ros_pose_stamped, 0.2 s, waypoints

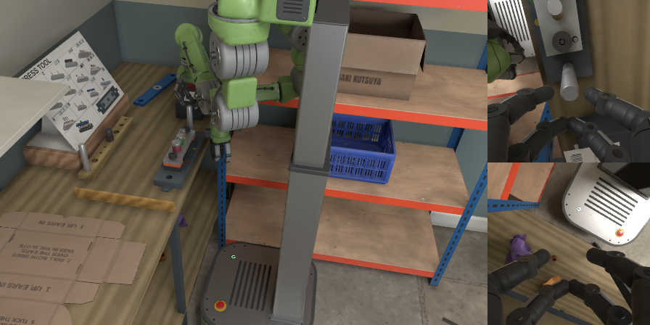R 210 -150 -20, 0 0 -100, -50 86 0, 36, tips 18 -26 147, 18 26 146, -18 5 146, -18 -6 146. L 333 -226 157, 2 -2 -100, 98 -20 2, 29, tips 18 23 147, 18 -23 147, -18 -7 146, -18 5 146. Base. Camera -97 1131 985, 13 -78 -62, -98 -19 3
right_pose: {position: {x: 0.2100, y: -0.1497, z: -0.0201}, orientation: {x: 0.261, y: -0.965, z: -0.001, w: 0.001}}
right_gripper: {position: 0.0365}
right_thumb: {thumb_x: 0.0184, thumb_y: -0.0264, thumb_z: 0.1467}
right_index: {index_x: 0.0184, index_y: 0.0261, index_z: 0.1461}
right_middle: {middle_x: -0.0184, middle_y: 0.0053, middle_z: 0.1457}
right_ring: {ring_x: -0.0184, ring_y: -0.0056, ring_z: 0.1459}
left_pose: {position: {x: 0.3327, y: -0.2263, z: 0.1567}, orientation: {x: 0.774, y: 0.634, z: 0.001, w: 0.011}}
left_gripper: {position: 0.0295}
left_thumb: {thumb_x: 0.0183, thumb_y: 0.0227, thumb_z: 0.1469}
left_index: {index_x: 0.0184, index_y: -0.0228, index_z: 0.1466}
left_middle: {middle_x: -0.0184, middle_y: -0.0065, middle_z: 0.1459}
left_ring: {ring_x: -0.0184, ring_y: 0.0048, ring_z: 0.1462}
base: {forward: 0.0000, left: 0.0000, turn_left: 0.000}

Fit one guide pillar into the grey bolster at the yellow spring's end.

right_pose: {position: {x: 0.2098, y: -0.1497, z: -0.0201}, orientation: {x: 0.261, y: -0.965, z: -0.001, w: 0.001}}
right_gripper: {position: 0.0368}
right_index: {index_x: 0.0184, index_y: 0.0261, index_z: 0.1465}
right_middle: {middle_x: -0.0184, middle_y: -0.0093, middle_z: 0.1382}
right_ring: {ring_x: -0.0184, ring_y: 0.0093, ring_z: 0.1382}
left_pose: {position: {x: 0.3322, y: -0.2260, z: 0.1678}, orientation: {x: 0.774, y: 0.633, z: 0.001, w: 0.010}}
left_gripper: {position: 0.0299}
left_thumb: {thumb_x: 0.0183, thumb_y: 0.0225, thumb_z: 0.1469}
left_index: {index_x: 0.0184, index_y: -0.0231, index_z: 0.1467}
left_middle: {middle_x: -0.0184, middle_y: 0.0039, middle_z: 0.1415}
left_ring: {ring_x: -0.0184, ring_y: -0.0066, ring_z: 0.1410}
